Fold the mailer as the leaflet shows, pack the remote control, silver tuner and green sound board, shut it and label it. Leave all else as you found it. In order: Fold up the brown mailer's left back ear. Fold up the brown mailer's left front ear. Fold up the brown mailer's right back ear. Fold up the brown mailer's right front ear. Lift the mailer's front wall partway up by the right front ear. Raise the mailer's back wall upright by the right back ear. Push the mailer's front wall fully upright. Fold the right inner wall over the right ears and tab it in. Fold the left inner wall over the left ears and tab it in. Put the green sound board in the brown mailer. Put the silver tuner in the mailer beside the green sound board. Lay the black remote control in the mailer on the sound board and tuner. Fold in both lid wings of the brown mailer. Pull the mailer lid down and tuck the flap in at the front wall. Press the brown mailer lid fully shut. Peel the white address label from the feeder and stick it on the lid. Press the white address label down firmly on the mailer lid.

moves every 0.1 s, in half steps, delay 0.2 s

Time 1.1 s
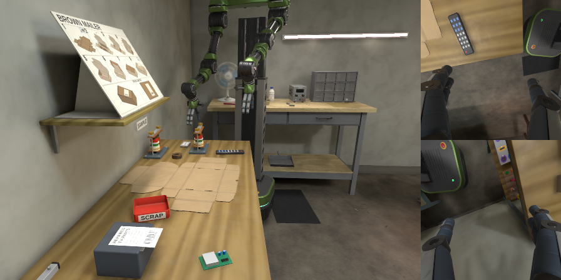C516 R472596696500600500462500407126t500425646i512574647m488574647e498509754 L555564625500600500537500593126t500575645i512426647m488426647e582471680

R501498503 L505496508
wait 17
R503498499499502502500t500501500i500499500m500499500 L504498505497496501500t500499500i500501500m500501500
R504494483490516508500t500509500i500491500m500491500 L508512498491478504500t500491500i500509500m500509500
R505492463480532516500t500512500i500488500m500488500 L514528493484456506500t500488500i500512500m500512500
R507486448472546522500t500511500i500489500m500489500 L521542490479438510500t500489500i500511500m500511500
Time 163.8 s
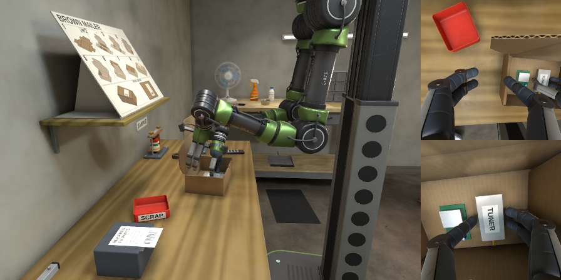C516 R503614520487599503524500597050t500467645i512534647m488536647e597556562 L486585473475597506522500597044t500531645i512470646m488470646e579557458

R510380499m500498500
R516384515507498497500i500500499
R529398547521494492500
R545424581536490488500
R563454606548488481500
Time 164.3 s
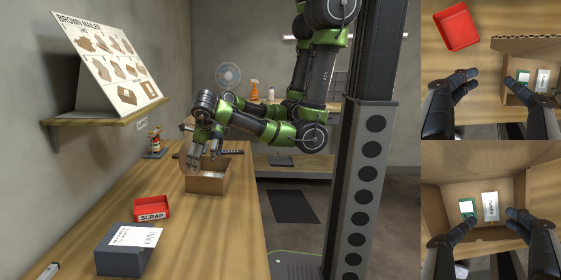C516 R505592522487599507523496597050t500466645i512533647m488534647e596556562 L486585473475597506522500597044t500531645i512470646m488470646e579557458

R576476619554488475500
R585486623554488471500
R573490601546490472500
R549492565
hold
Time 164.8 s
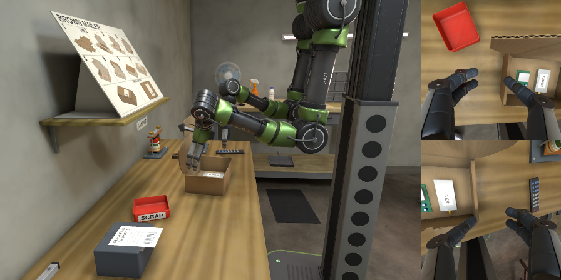C516 R520585545500592539511462592050t500466645i512534646m488534647e599556563 L486585473475597506522500597044t500531645i512470646m488470646e579557458

hold
hold
hold
R502500501
hold
R501502503
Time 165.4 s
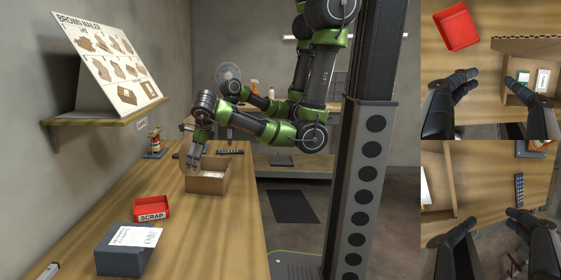C516 R523584548504590544508456589050t500466645i512534646m488534647e600556563 L486585473475597506522500597044t500531645i512470646m488470646e579557458

hold
R501502503
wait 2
R503496502 L502494501
R502482501e498484499 L502482501e498484499
R502464501e498466499 L502464501e497466501
R503444499e497450498 L502444501e497450501
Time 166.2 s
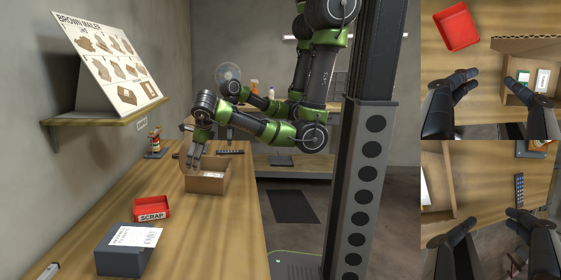C516 R523585549504590544508456589050t500466645i512534646m488534647e600556563 L486585473475597506522500597044t500531645i512470646m488470646e579556458

R503436499e496444500 L503434499e496444500
R503436499e496444500 L503436499e496444500
R502438501e496444500 L503438499e497444501
R502442501e498444499 L502444501e498444499
R502446501e500444500 L502446501e500444500
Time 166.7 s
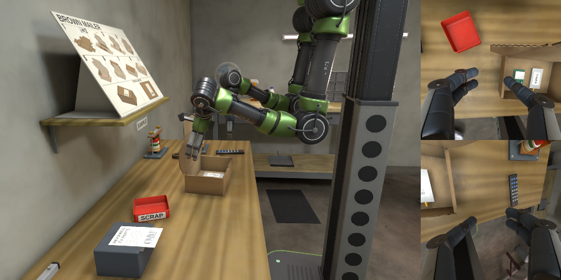C516 R523573549504590544508456589050t500466645i512534646m488534647e599545563 L486574473475597506522500597044t500531645i512470646m488470646e578546458

R502456501e502444501 L502456501e503444499
Re504460500 L502472501e503460499
hold
hold
hold
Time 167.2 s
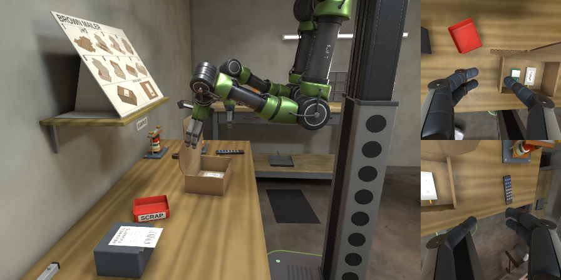C516 R522564549504590544508456589050t500466645i512534646m488534647e600536563 L486565473475597506522500597044t500531645i512470646m488470646e579536458

hold
B495506499
B487518498
R505496496 B477532496
B471541495
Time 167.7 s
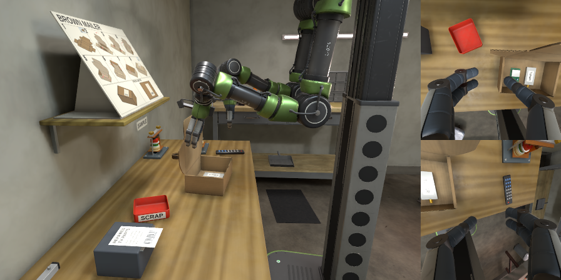C516 R523565548504590543508456590050t500466645i512534646m488534647e601536560 L487565472475597505523500597044t500531645i512470646m488470646e580536455

L508498484 B468545494
B469544494
B474537495
B482525497
hold
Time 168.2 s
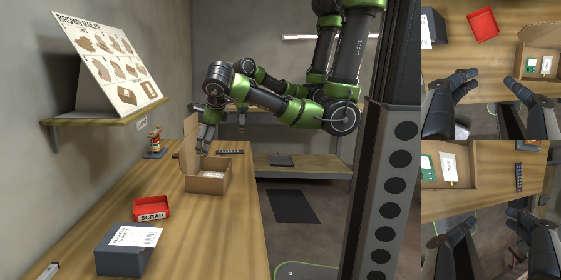C516 R536564522505589545510455589050t500466645i512534646m488534647e612536537 L498564447475596507524499597044t500531645i512470646m488470646e589536432

hold
hold
hold
hold
hold
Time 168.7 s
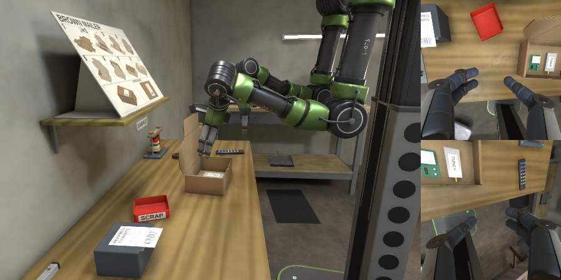C516 R535565523505590543510456589050t500466645i512534646m488534647e613536534 L497565448475597506525500597044t500531645i512470646m488470646e590536430

hold
hold
hold
hold
hold
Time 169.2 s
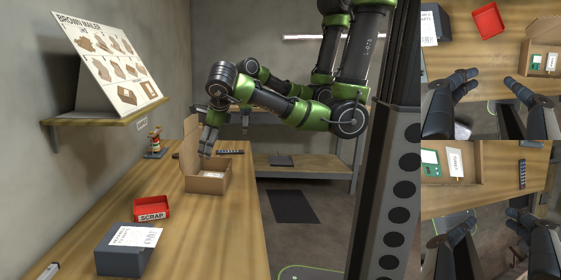C516 R536564521505590544510456589050t500466645i512534646m488534647e613536534 L498565446475597507525500597044t500531645i512470646m488470646e590536429

hold
hold
R467506533508478510500t500495500i500504500m500504500
R427512570518456521500t500494500i500505500m500505500
R395516601526436526500
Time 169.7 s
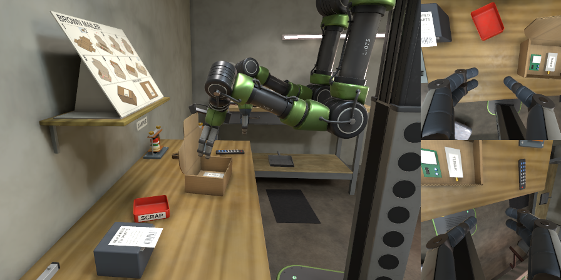C516 R535564522503589545509455589051t500465645i512534646m488534647e613536534 L498565446475597507525500597044t500531645i512470646m488470646e590536429

R386514612530426527500
R385510617535416523500
R389508614541410521500
R397506610545404515500
R408508603547402509500
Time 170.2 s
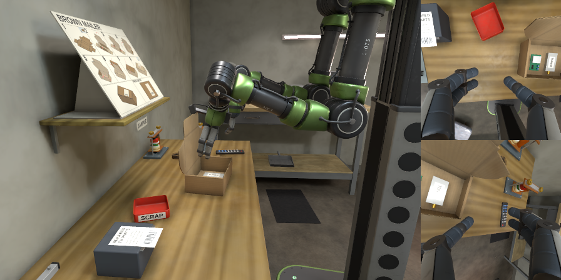C516 R512567544463576553475437573060t500461645i512538646m488538647e611535536 L498565446475597506525500597044t500531645i512470646m488470646e590536429

R424512594549402501500
R436516585548402495500
R452524576548402488500
R468528569547404482500
R483538563547406475500
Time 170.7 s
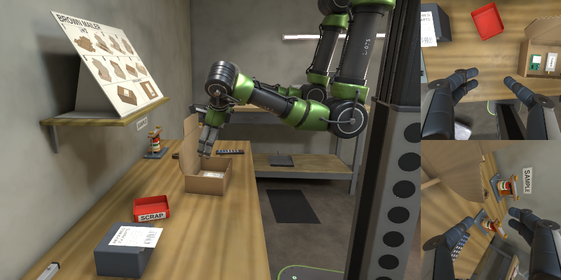C516 R495570563430561537442421519060t500460645i512538646m488538647e609535538 L498565446475597507525500597044t500531645i512470646m488470646e590536429

R497544560547406471500
R514552559546408465500
R529558559545408460500
R544562561541412455500
R555564563540412449500
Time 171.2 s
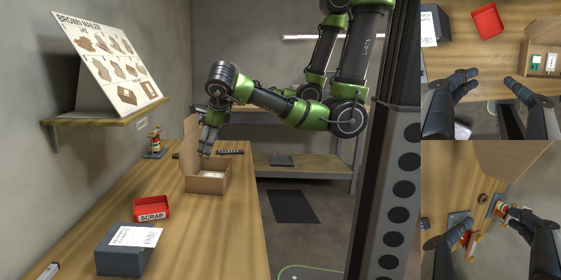C516 R494580575428569508436439453060t500460645i512538646m488538647e607535541 L498565446475597506525500597044t500531645i512470646m488470646e590536429

R568566567537414445500
R581568571537416443500
R592570575534418439500
R600570581532420435500
R604574586529424433500
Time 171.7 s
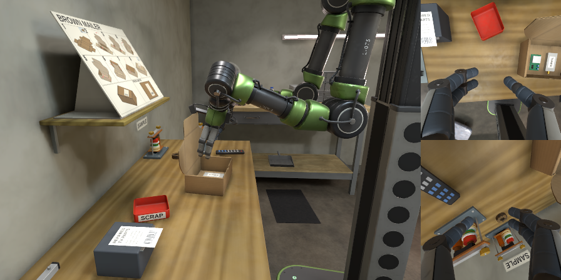C516 R508594588459591493464477409060t500460645i512538646m488538647e605534545 L498565446475597506525500597044t500531645i512470646m488470646e590536429

R604574583526430436500
R577554558518450452500
R544530531
hold
hold
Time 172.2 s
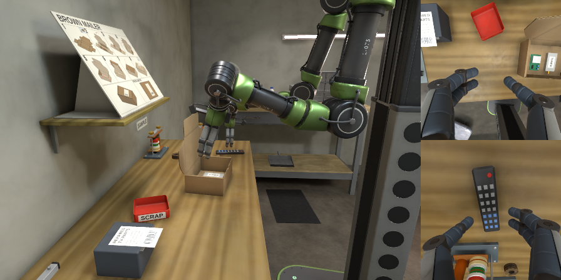C516 R526607603499600499502499400061t500460645i512538646m488538647e603533548 L498565446475597506525500597044t500531645i512470646m488470646e590536429

hold
hold
R501498498
hold
R499496497
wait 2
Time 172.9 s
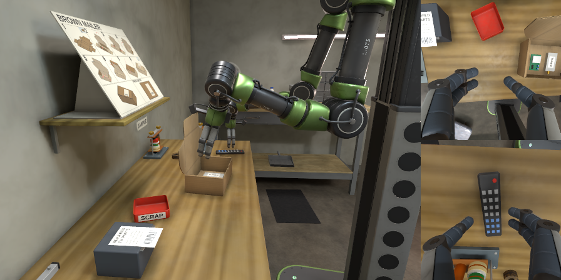C516 R527607603500600500503500400061t500460645i512538646m488538647e603533548 L498565446475597506525500597044t500531645i512470646m488470646e590536429

hold
hold
R505528496
R508554495500502500500
R508568495
R504558498
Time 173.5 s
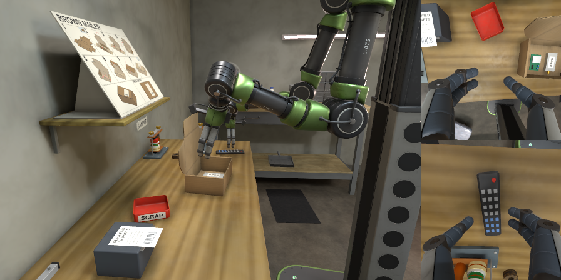C516 R527609602500600500503500400061t500460645i512538646m488538647e603533548 L498564446475597506525500597044t500531645i512470646m488470646e590536429

R503536499
R503518499
hold
Rt500504500i500496500m500496500
Rt500505500i500495500m500495500
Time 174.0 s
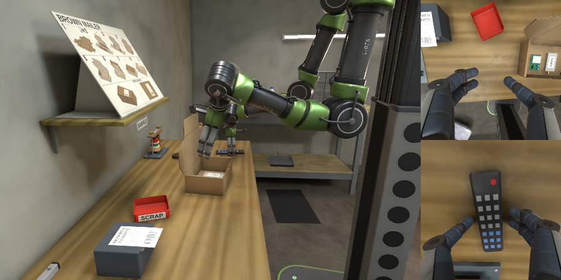C516 R527619602500600500502500400061t500460645i512538646m488539647e601532549 L498565446475597506525500597044t500531645i512470646m488470646e590536429

Rt500505500m500495500
Rt500505500i500495500m500495500
Rt500505500i500495500m500495500
Rt500505500m500495500
Rt500505500i500495500m500495500
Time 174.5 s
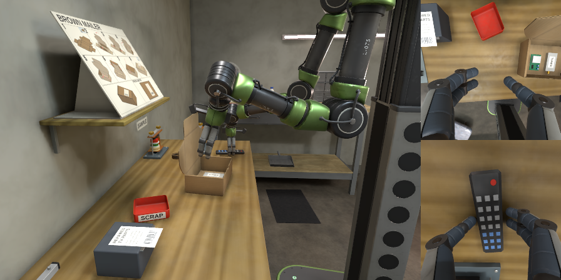C516 R527619602500600500502500400049t500466645i512533646m488533647e601532549 L498565446475597506525500597044t500531645i512470646m488470646e590536429

Rt500505500i500495500m500494500
Rt500501500i500499500m500494500
Rt500502499i500499499m500498499
Rt500509498i500494499m500494498
Rt500515496i500490498m500490497
Rt500516495i500488497m500488497
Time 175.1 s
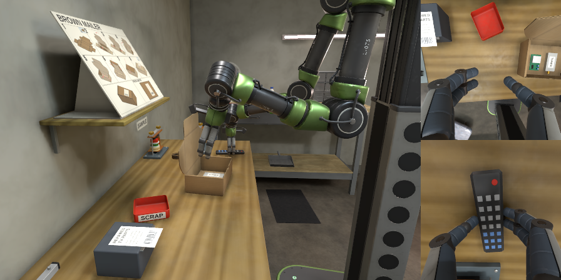C516 R528619602500600500502500400041t500471645i512529646m488528647e601532549 L498565446475597506525500597044t500531645i512470646m488470646e590536429

R501492498
R501484498t500515496i500488497m500487497
R501468498
R503458499
R503464499
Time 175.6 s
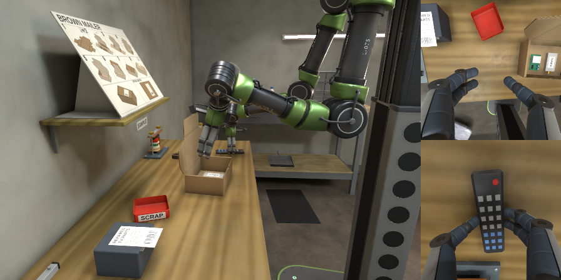C516 R527617602500600500502500400039t500473645i512529646m488528647e601533549 L498565446475597506525500597044t500531645i512470646m488470646e590536429

hold
hold
hold
R500498500
hold
hold
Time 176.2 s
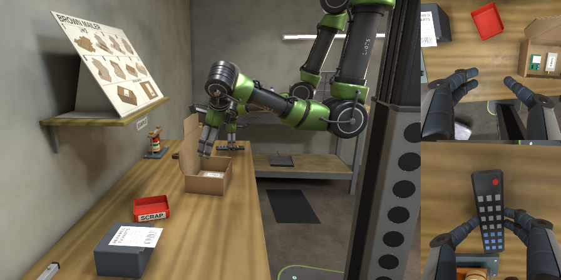C516 R528613602500600500502500400039t500473645i512529646m488528647e603533548 L498565446475597506525500597044t500531645i512470646m488470646e590536429

R491466459498482496500
R479438413494464491500
R472424368493442486500
R470430346492428483500
R463438339493424488500
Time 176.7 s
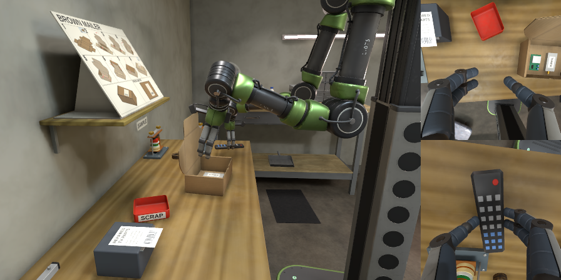C516 R525605592504600498518497402039t500473645i512529646m488528647e605534545 L498564446475597506525500597044t500531645i512470646m488470646e590536429

R454442338493424496500
R446446340492430502500
R446452340492432505500
R448460336493434507500
R453468332493434507500
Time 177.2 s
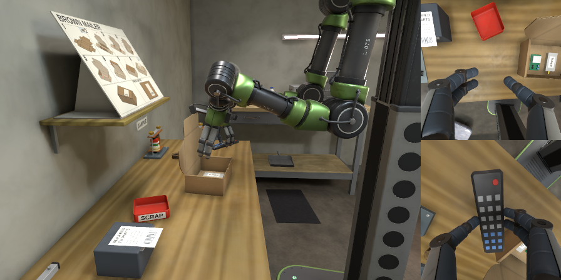C516 R515594559510600498564492423039t500473645i512529646m488528647e607535539 L498565446475597506525500597044t500531645i512470646m488470646e590536429

R459478327495434508500
R464488325496436510500
R466506326500436512500
R466524338501442513500
R472556385501458510500
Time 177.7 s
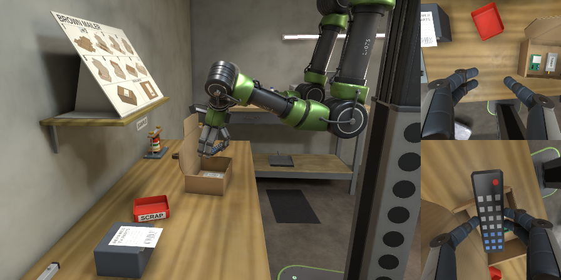C516 R506590525505600500591495460039t500473645i512529646m488528647e605534533 L498565446475597506525500597044t500531645i512470646m488470646e590536429

R480582438
R490602479
R495606497
R499588502
R502562501
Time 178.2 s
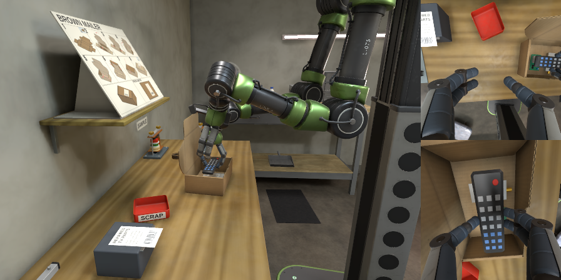C516 R501606510501600501597499477039t500473645i512529646m488528647e599533529 L498565446475597506525500597044t500531645i512470646m488470646e590536429

R503534502
R503514499499500502500
hold
hold
hold
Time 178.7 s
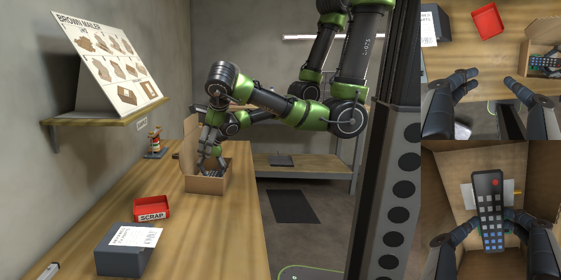C516 R501614510500600500597500477039t500473645i512529646m488528647e597532529 L498565446475597507525500597044t500531645i512470646m488470646e590536429

hold
hold
R501498503
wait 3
Rt500511498i500490498m500490498 L467500515504520509500t500504500i500495500m500495500
R503494502t500504499i500497499m500497499 L433504526510542518500
R502478501t500499500i500501500m500501500 L406524540516560527500i500496500
R502458501t500498500i500502500m500502500 L402548546520568532500
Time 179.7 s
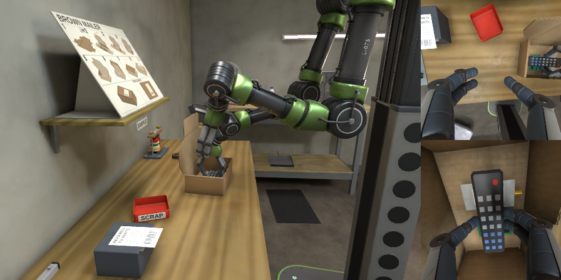C516 R501614510500600500597500477039t500472645i512529646m488528647e597532529 L494565448472595510533499594050t500534645i512467646m488467646e586536429

R503434499t500497500i500503500m500503500 L411566554527570536500
R507414500 L420568565530568538500
R510404499 L436560582532560539500
R513400501496504500500t500496500i500503500m500503500 L450546594530550535500
R517404504475526498500 L470528576520532525500
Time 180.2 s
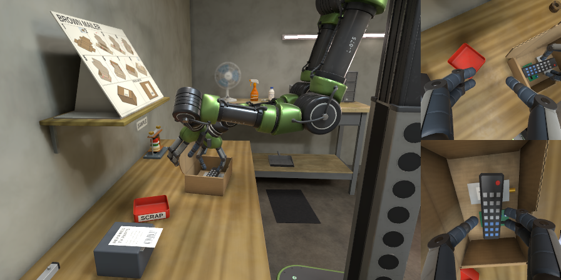C516 R502601510500600500597500477046t500469645i512532646m488532647e601533530 L475576460463583543573497568052t500535645i512466646m488466646e569532428

R521412511453552496500
R520420513433572493500
R517424514426580493500 L502498504
R510424514423582494500
R504422517424582492500
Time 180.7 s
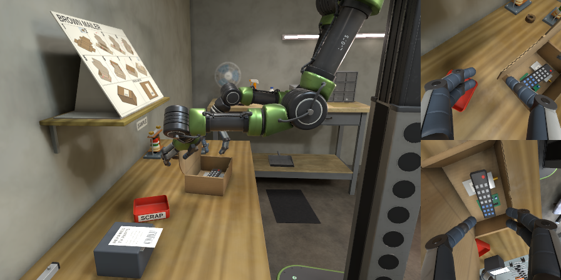C516 R505583511497595469584486448051t500465645i512534646m488534647e607535534 L471580470462574555582500557052t500535645i512466646m488466646e564530430

R495420523423582491500
R490418527424582489500
R486418536423584487500
R486418544424584485500
R484420554424582482500
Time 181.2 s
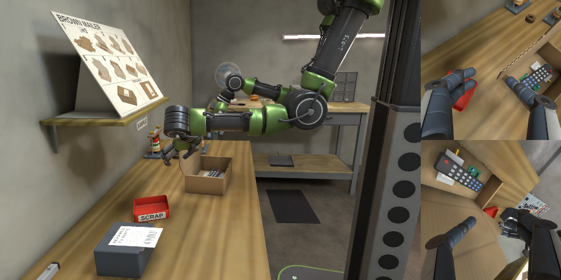C516 R503567515471568433543446428052t500465645i512534646m488534647e612536537 L471580470462574555582500557052t500535645i512466646m488466646e564530430

R483426560426580479500
R480436568426580474500
R479446574427580470500
R480462580427578465500
R479478584428576461500
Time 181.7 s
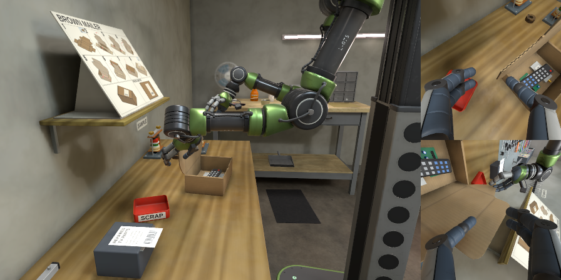C516 R498551527438537431495411456052t500465645i512534646m488534647e614536539 L471580470462574555582500557052t500535645i512466646m488466646e564530430

R481498585428574454500
R481516585428572449500
R484534585432568443500
R488548582433566438500
R491562577436562433500
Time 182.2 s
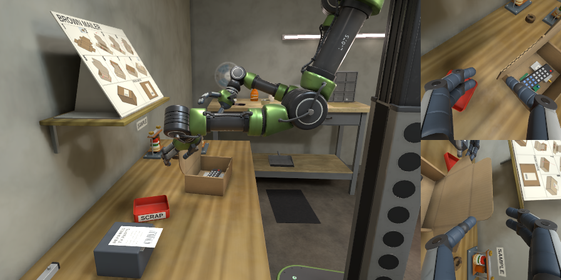C516 R494551545417531454457411517052t500465645i512534646m488534647e611535543 L471580470462574555582500557052t500535645i512466646m488466646e564530430

R496574569436560429500
R500582559440556424500
R503588547440554419500
R499594528442552416500
R494592510447548419500
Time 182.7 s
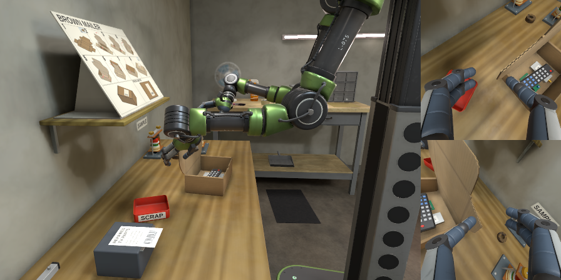C516 R492567559423556469442459570052t500465645i512534646m488534647e602533549 L471580470462574555582500557052t500535645i512466646m488466646e564530430

R493568500464534441500
hold
R501510498493506488500
hold
hold
